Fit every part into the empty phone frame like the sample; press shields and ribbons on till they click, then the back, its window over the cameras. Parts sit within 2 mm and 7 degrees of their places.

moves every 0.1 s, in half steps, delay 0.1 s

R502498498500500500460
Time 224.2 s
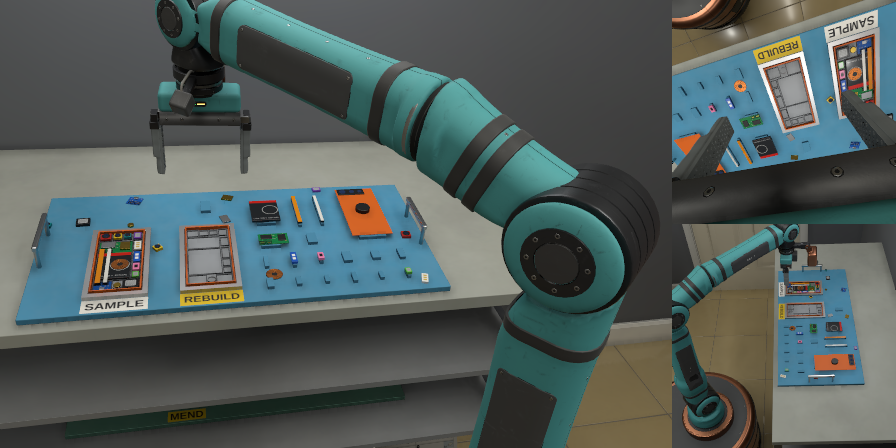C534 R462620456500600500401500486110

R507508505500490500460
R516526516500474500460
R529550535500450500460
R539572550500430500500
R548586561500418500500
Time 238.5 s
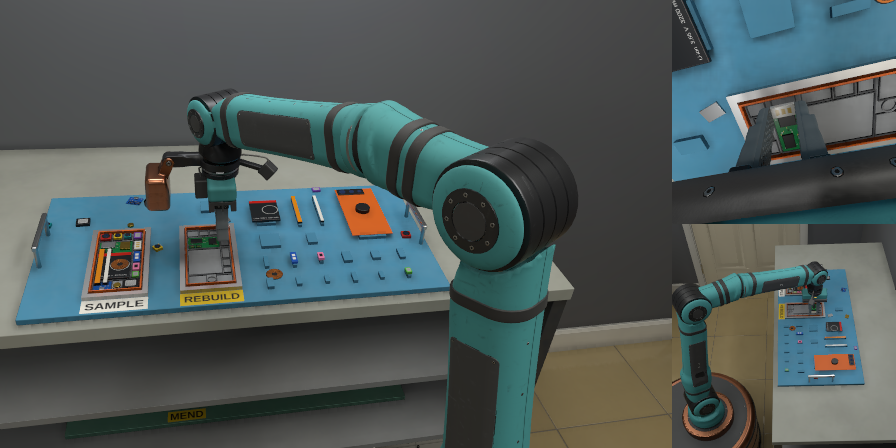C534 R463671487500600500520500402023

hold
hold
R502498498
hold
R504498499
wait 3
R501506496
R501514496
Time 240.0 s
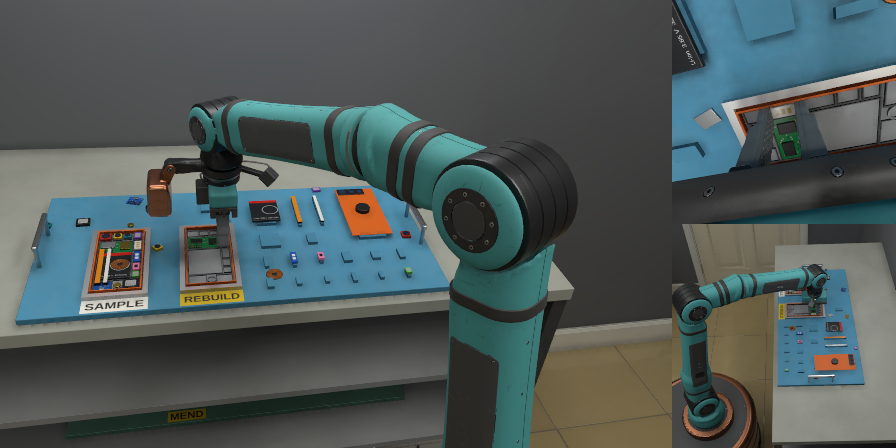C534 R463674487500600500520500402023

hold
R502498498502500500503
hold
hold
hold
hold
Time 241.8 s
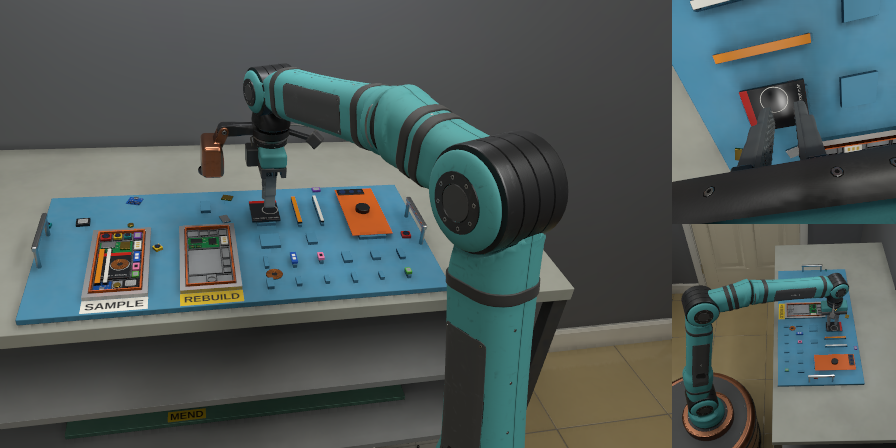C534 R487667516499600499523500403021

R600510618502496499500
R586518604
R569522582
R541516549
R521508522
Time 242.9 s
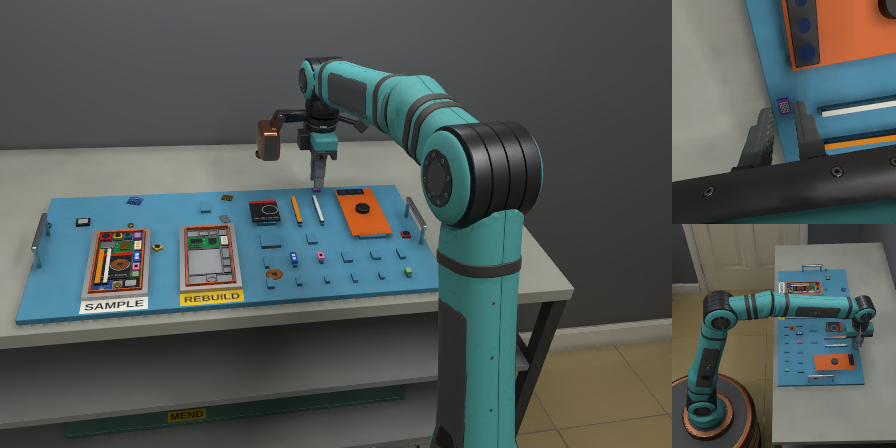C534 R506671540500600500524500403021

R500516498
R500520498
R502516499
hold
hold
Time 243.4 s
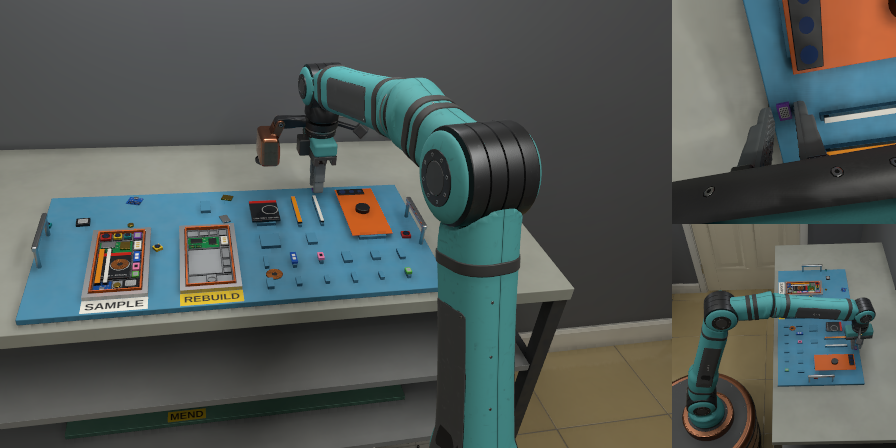C534 R506675540500600500525500403021

hold
R501498498500500500489
hold
hold
hold
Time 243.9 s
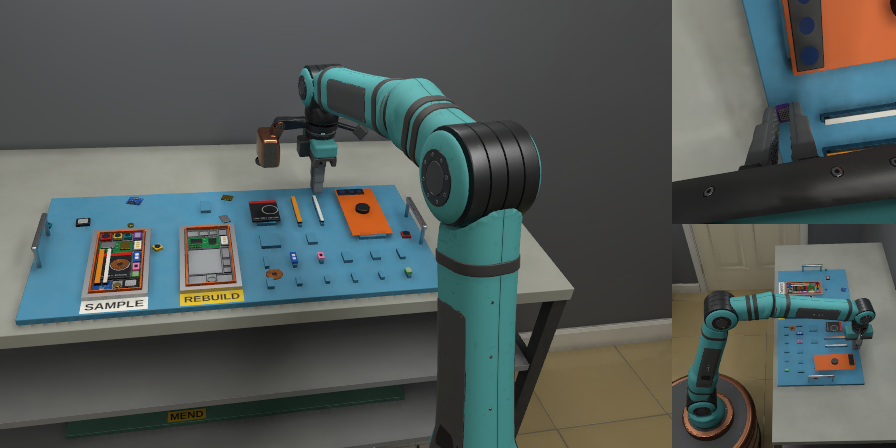C534 R506675540500600500525500403012

hold
hold
R501478498
R499460496500502500500
R486452484502516501500
R468460465504534501500
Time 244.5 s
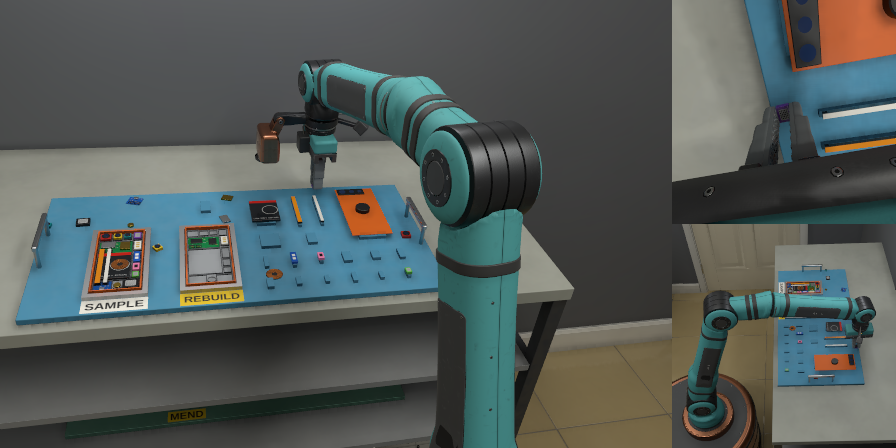C534 R506670540500600500523500403012

R444472443508558502500
R428480426510574500500
R419486416510584499500
R418490412510588498500
R416494414510590498500
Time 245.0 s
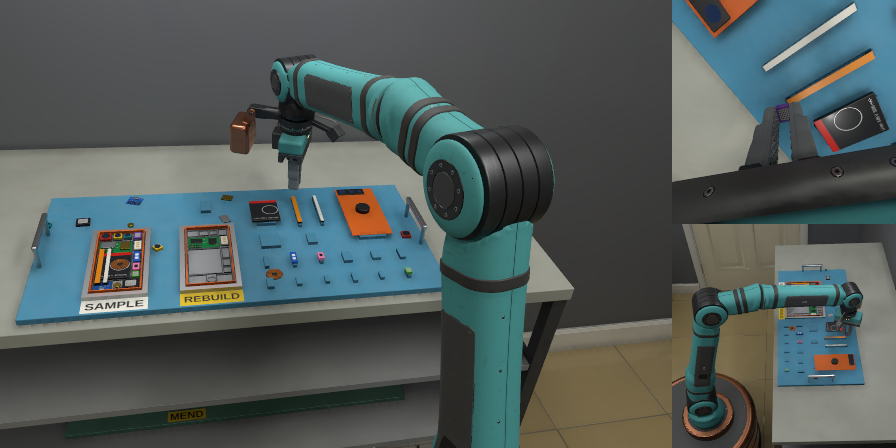C534 R491667525503600506472507404012

R418496412512590497500
R417498412511590495500
R418502410507590493500
R418506409506590492500
R422510411505588491500
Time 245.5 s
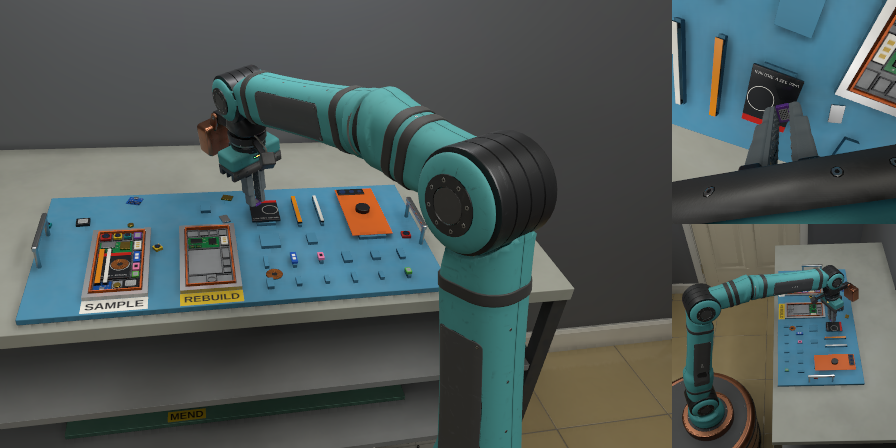C534 R473667507512599508419515443012

R432516423505576493500
R447518438503560495500
R468516462501536496500
R485512481501518498500
hold
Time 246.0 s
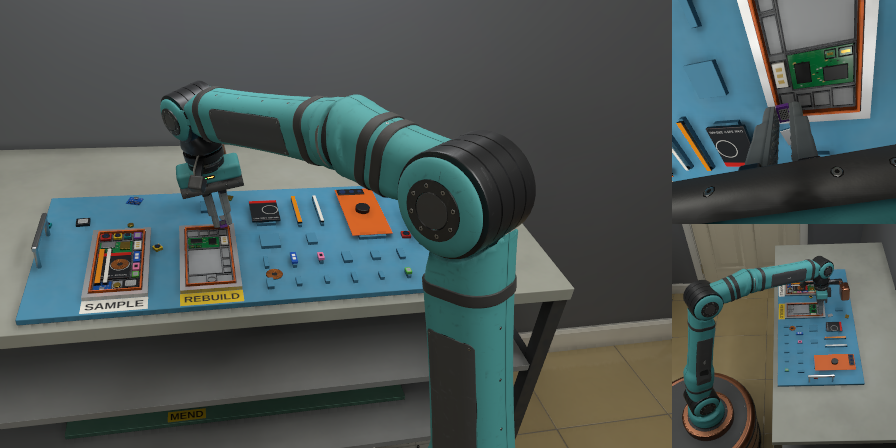C534 R462671495520598505404520480012

hold
hold
R505504497
R505510497
R505512497
R502508498
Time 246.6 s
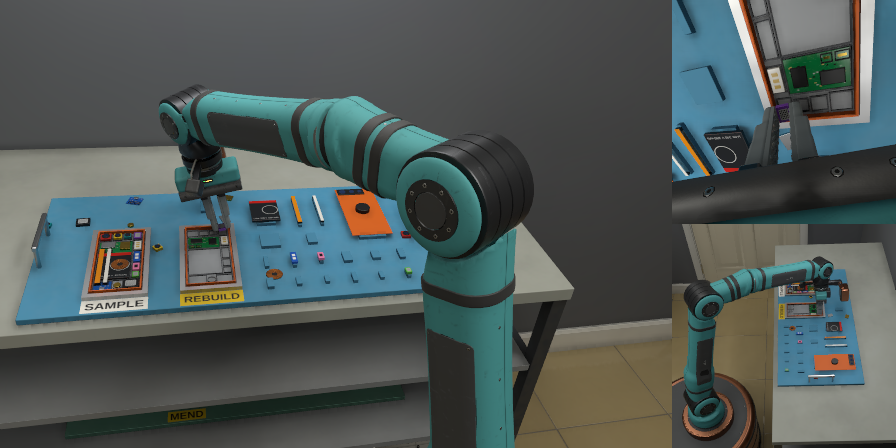C534 R462673494519598504404520480012

hold
hold
hold
R502498498500500500503
hold
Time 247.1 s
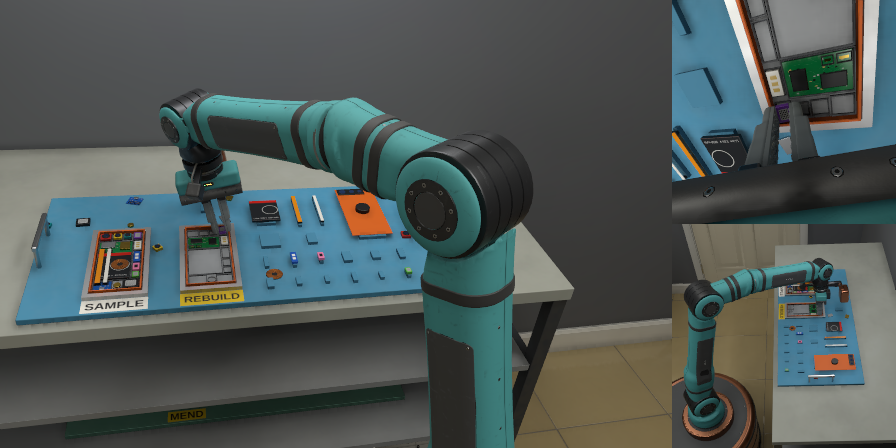C534 R462674494519598504404520480014

hold
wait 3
R502484498
R500472498500498500500
R495468495500484502500
R488476491499466504507
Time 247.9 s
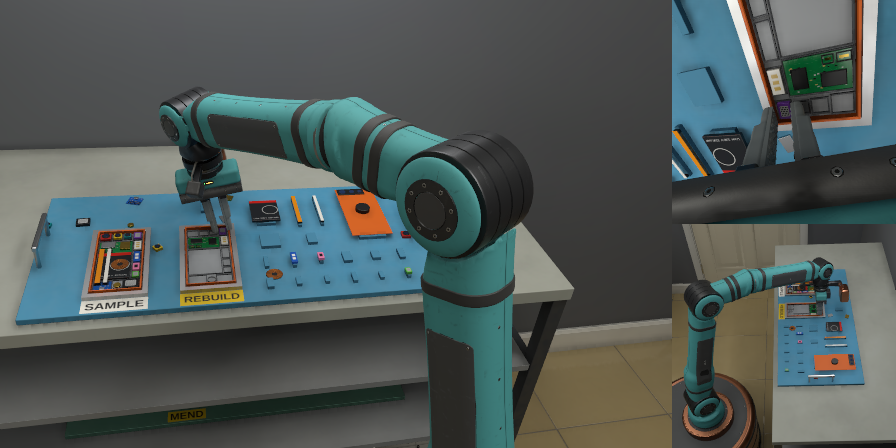C534 R462671494520598504404520480015

R478484489499444506500
R471488485496426507500
R466492483495416507500
R465494481495412506500
R465494480495412507500
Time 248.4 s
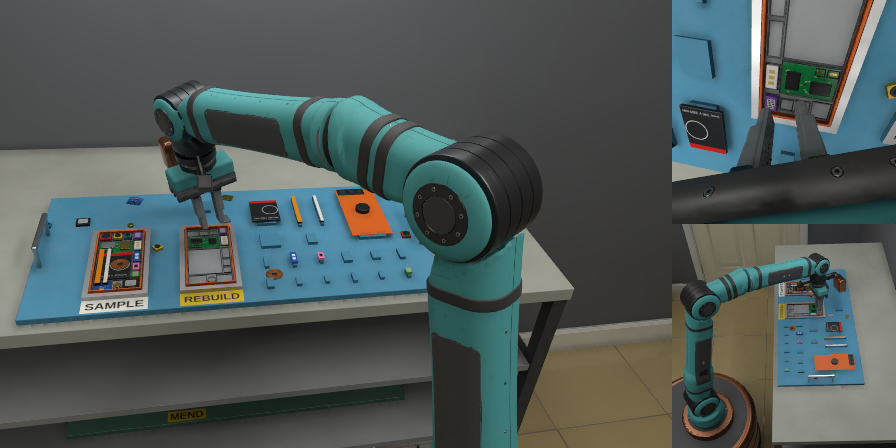C534 R456669492512599509423516438022

R464496480495412506500
R465496480492412506500
R464498480490412504500
R466498478490412502500
R466500479492412502500
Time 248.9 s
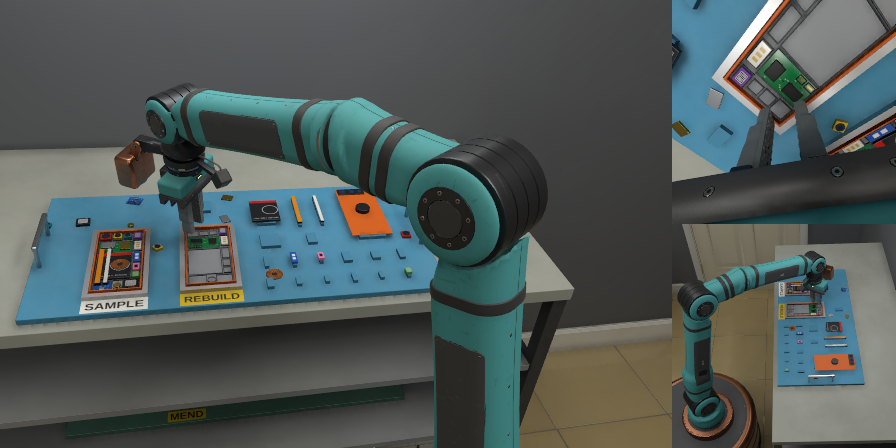C534 R448668488503600509477509403022

R466500477492412501500
R467502477492412500500
R468504477492412497500
R470506479493414496500
R473508481493426497500
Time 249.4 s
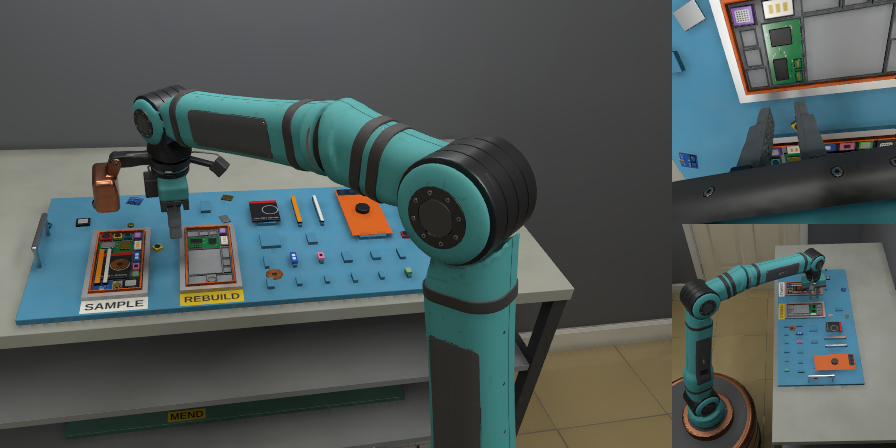C534 R441669483499600503541504409022

R479510484495442497500
R488506489497464498500
hold
R501498499
hold
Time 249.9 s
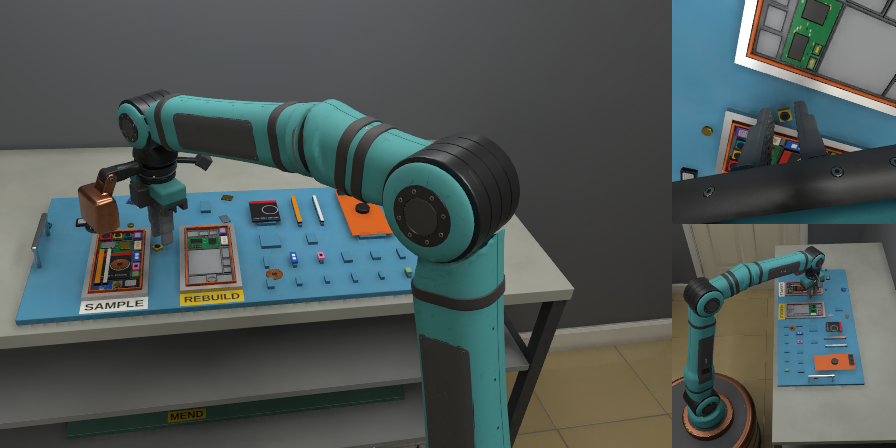C534 R437671481500600500569500428022

hold
hold
R501508499
R500516500
R500520500
R500514500
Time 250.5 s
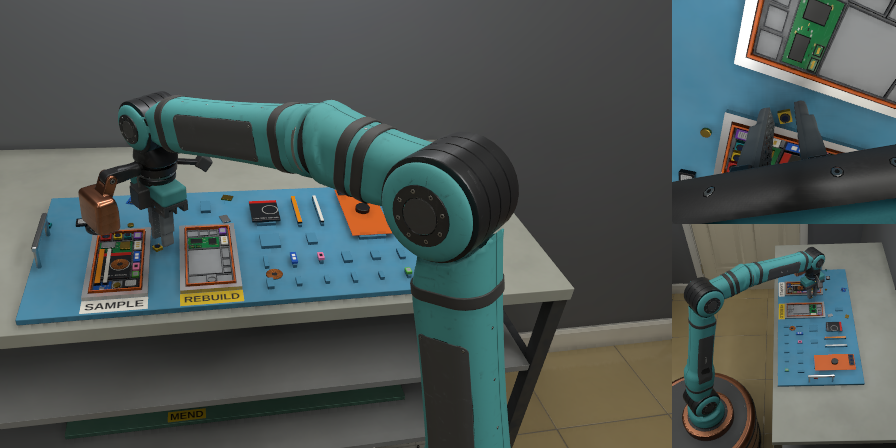C534 R437673481500600500569500428022

R501506499
hold
hold
R503498500499500501489
hold
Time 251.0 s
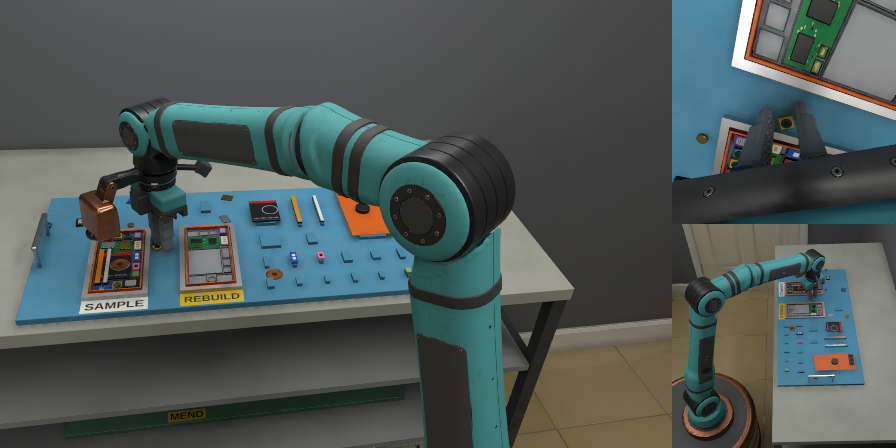C534 R437675481500600500569500428021

hold
hold
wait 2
R501478499
R503462497500502500500
R506458500500516500500
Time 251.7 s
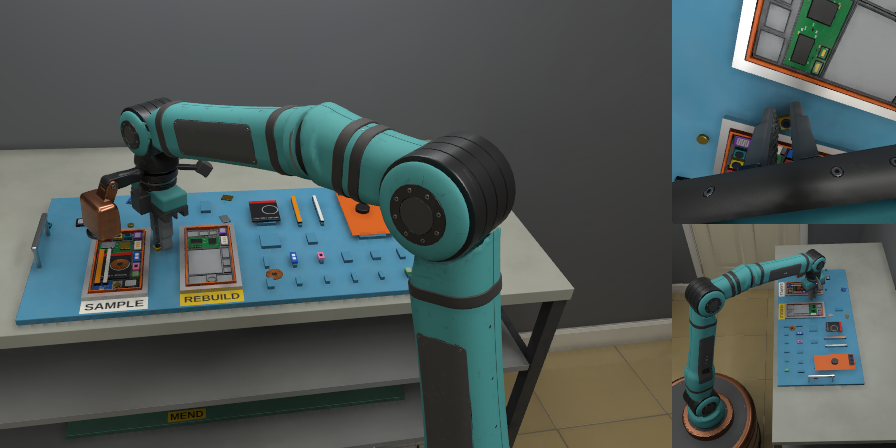C534 R437674482500600499569500428013

R511472503500534500500
R519486506500556500500
R524490509500574500500
R528492509501584498500
R527492512503588499500
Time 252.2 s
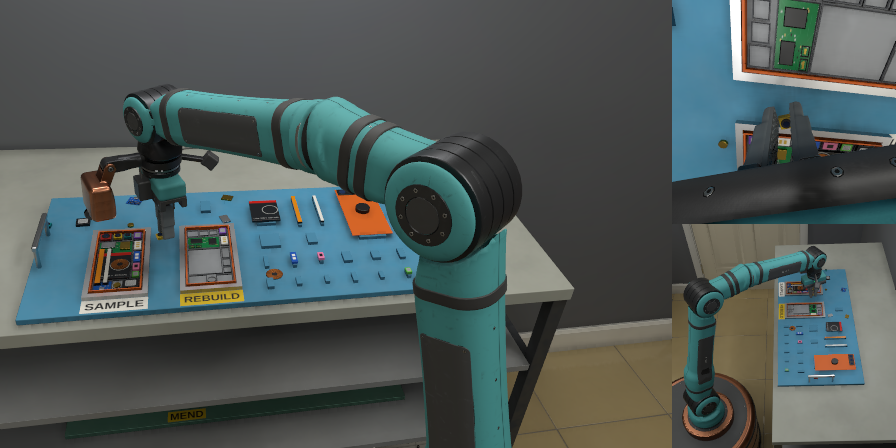C534 R440669483500600499541499409013

R527494512502588501500
R526496510502588500500
R527496509500588500500
R526498509500586500500
R526498512500586500500
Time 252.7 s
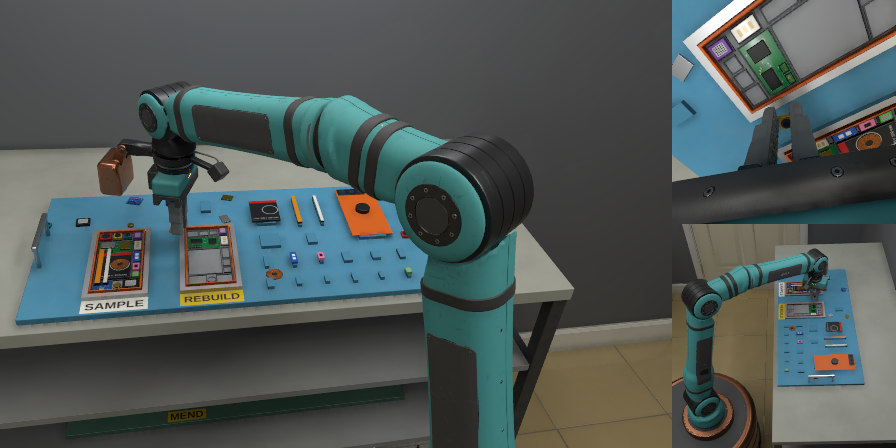C534 R445669485500600500476500403013

R527500513500588500500
R527500512500588500500
R527500509500588500500
R526500509500588500500
R526502510501586499500
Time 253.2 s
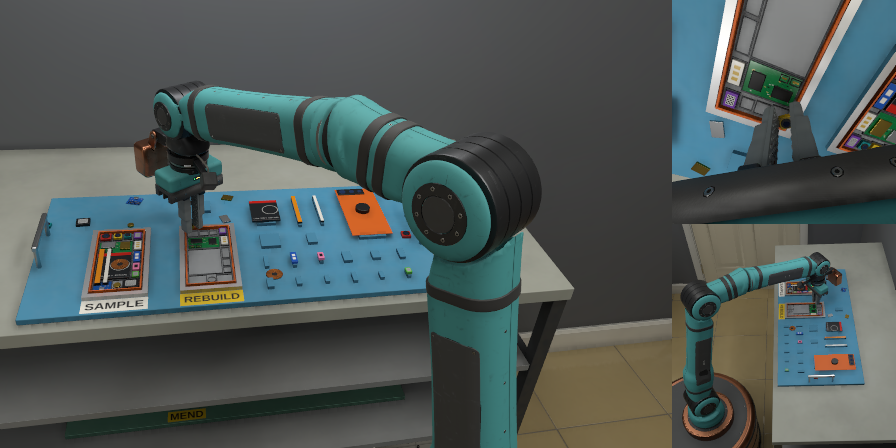C534 R451669488500600499422500437013

R523504509501574498500
R519506508500560500500
R512506502502536501500
R506506502
R502502498502504500500
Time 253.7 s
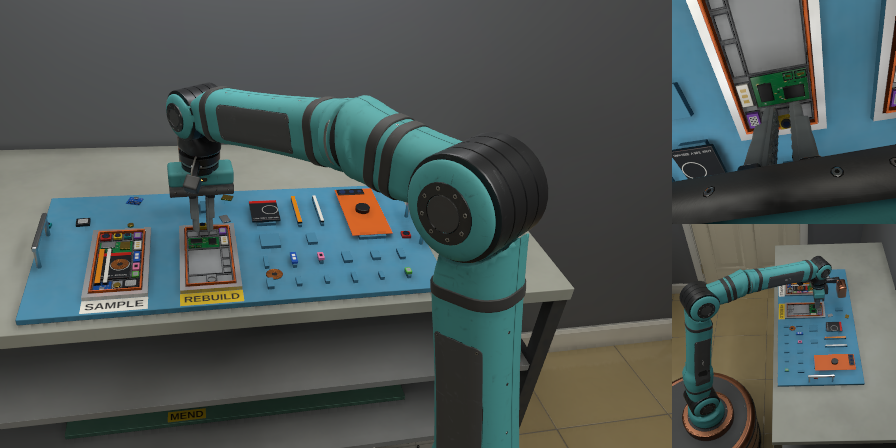C534 R454671490500600500402500479013

R502500498
hold
hold
hold
R502504498
R500512498
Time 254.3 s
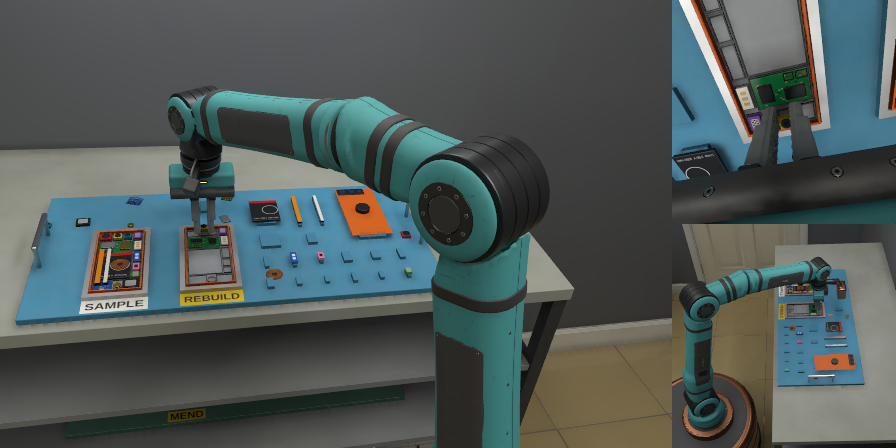C534 R454671490500600500402500479013

R500514498
R500510498
R502504498
hold
hold
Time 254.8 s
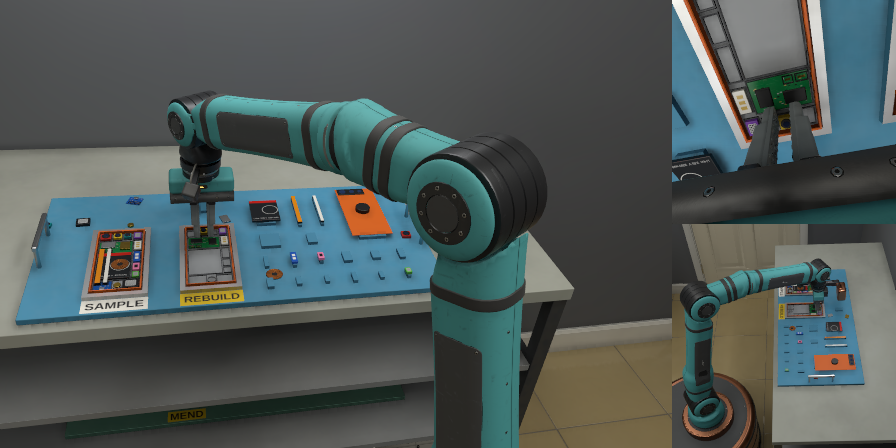C534 R454674490500600500402500479013

R502500498500500500503
hold
hold
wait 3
R502482498
R498468500
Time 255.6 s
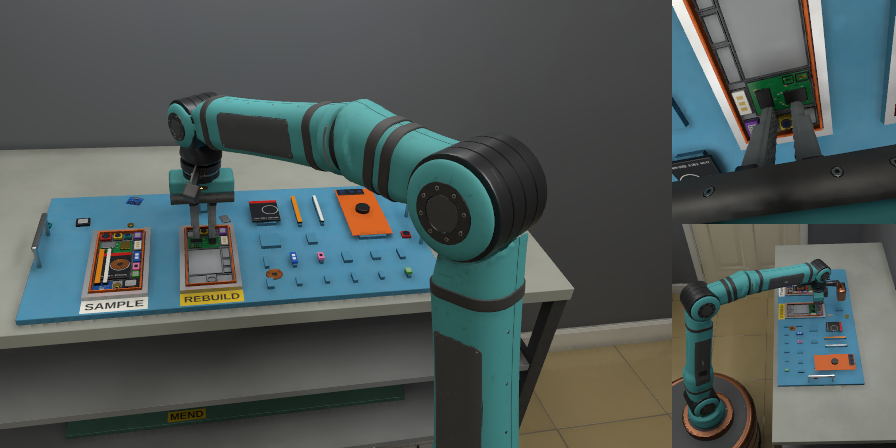C534 R454674490500600500402500479016

R478460499500502500500
R449466499500504500504
R410474502500506500500
R384482501500506500500
R367488501500508500500
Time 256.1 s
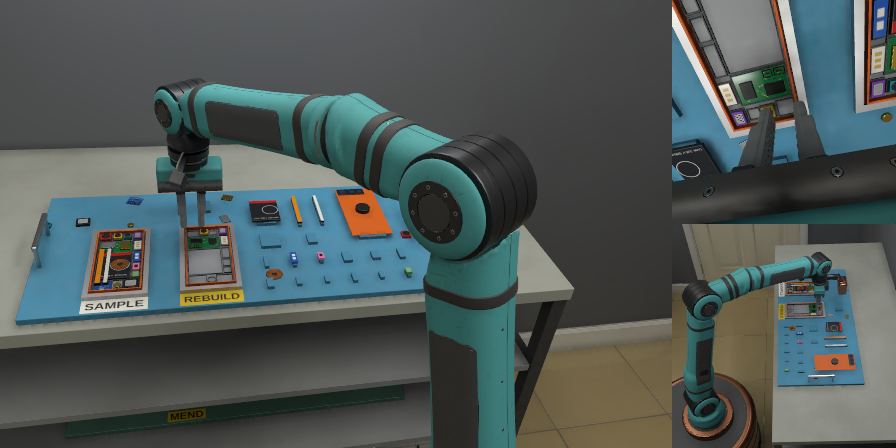C534 R444668490500600500402500482020

R362492501500508500500
R362494501500508502500
R362496501500508502500
R365500501500508502500
R363502502500508500500
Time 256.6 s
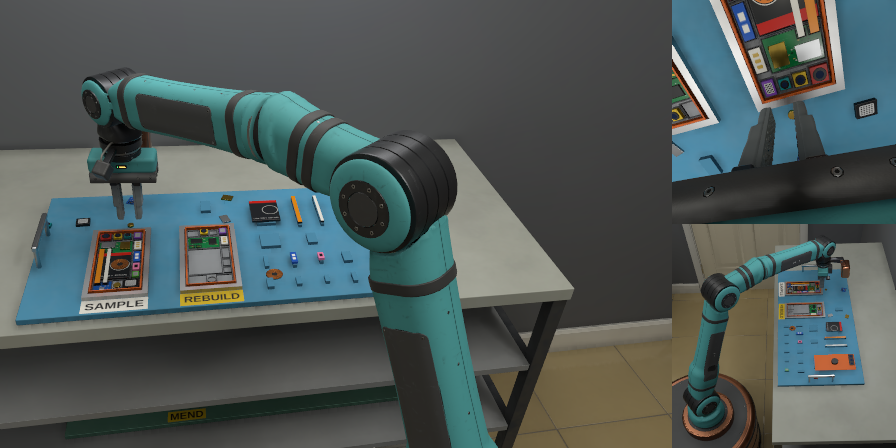C534 R415667491500600500401500487020

R363506502500508500500
R365510502500508502500
R383516501500506502500
R408520500500506502500
R446514500
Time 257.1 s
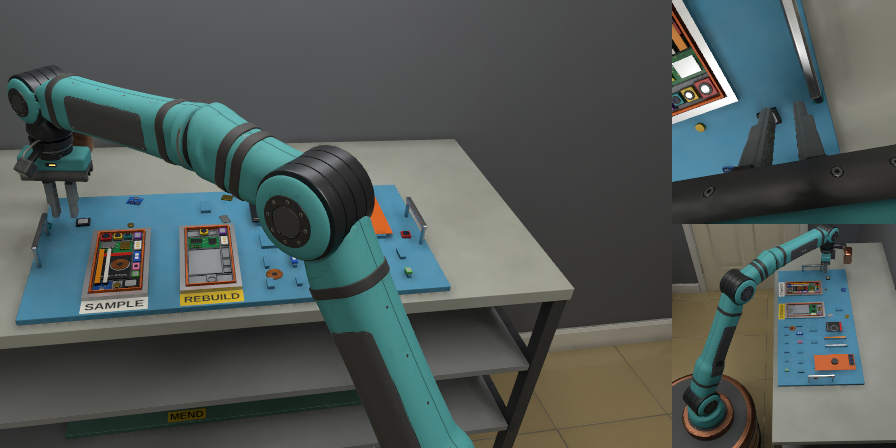C534 R386669492500600500400500493020

hold
hold
hold
hold
R502504500
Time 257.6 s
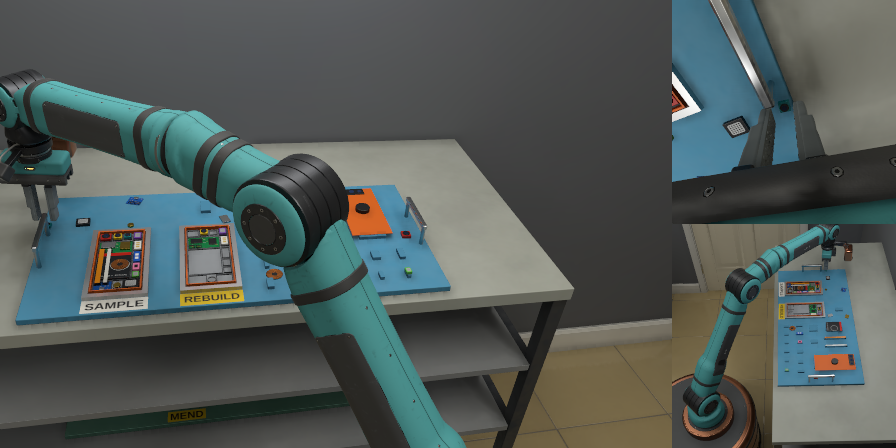C534 R382671492500600500400500494020

R502508502
R502512502
R502512500
R502510498
R502508498
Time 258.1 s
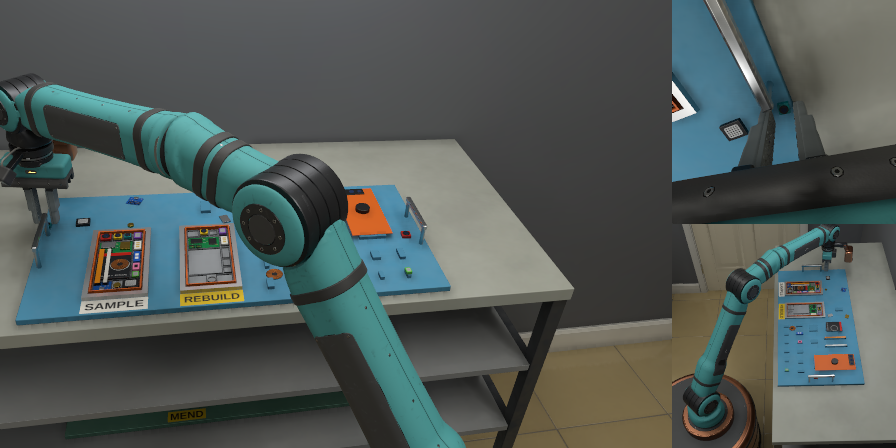C534 R381674492500600500400500494020

hold
hold
R502498498
R502498498500500500490
hold
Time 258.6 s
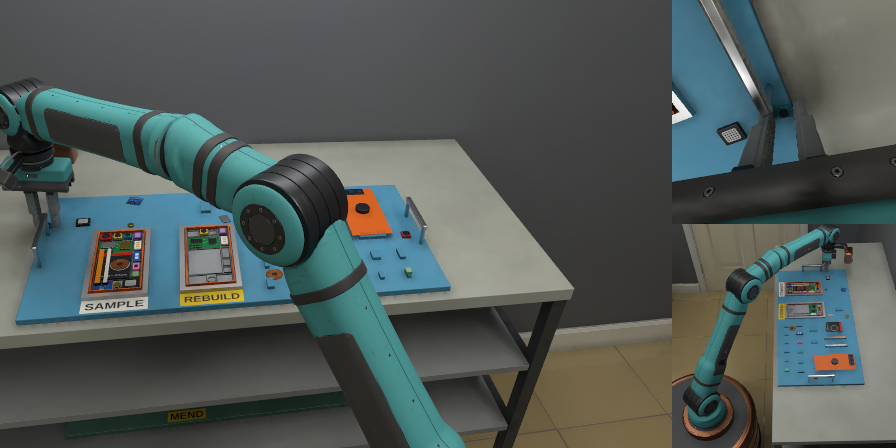C534 R381675492500600500400500494020

hold
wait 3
R502478498
R506462498500502500500
R528452500500514502500
R558458499500530504500
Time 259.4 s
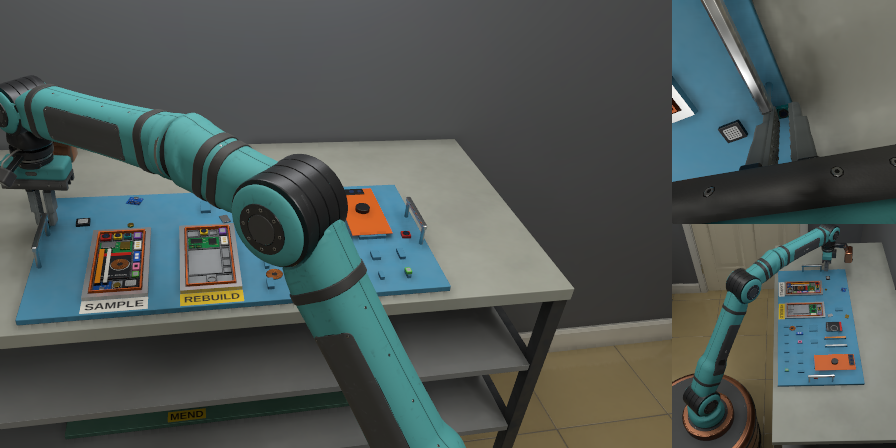C534 R382672492500600500400500495011

R598470500500550506500
R626478499502566506500
R643486500503574506500
R647490500503578507500
R647494502504578507500
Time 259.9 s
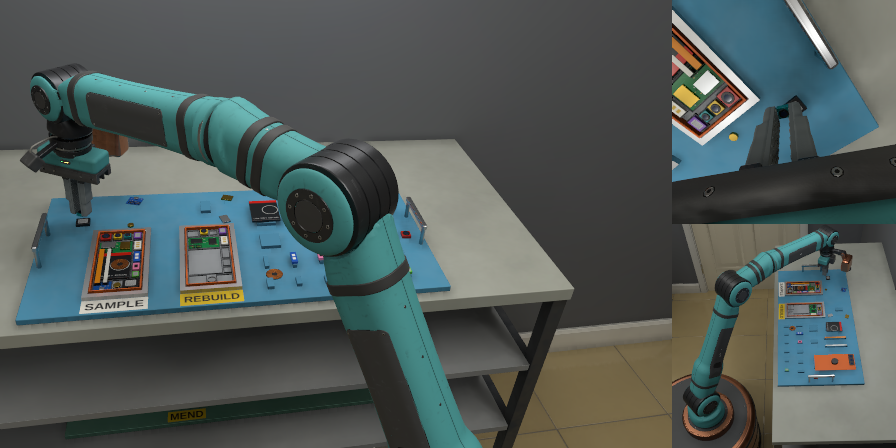C534 R404667492496600501407496535011

R648496502505578506500
R650498501505578504500
R650500501505578504500
R650504502506578503500
R647508503506576502500
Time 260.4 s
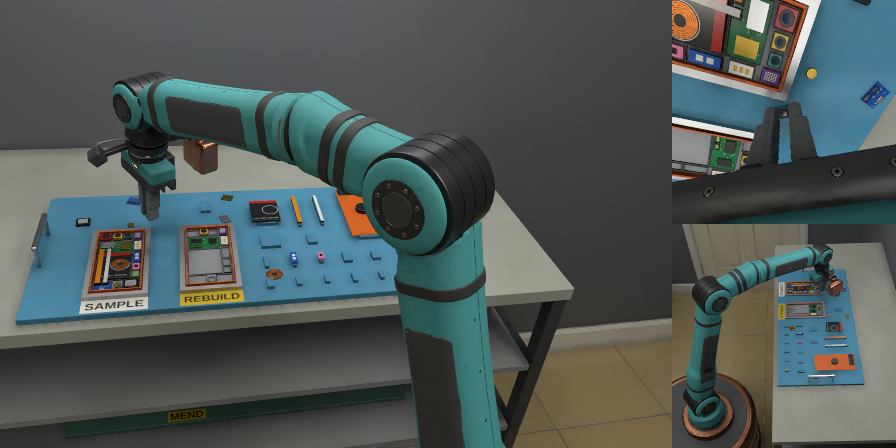C534 R435667493494599508442490581011

R628516503506566502500
R604520501504552500500
R564518500504532499500
R529512500
hold
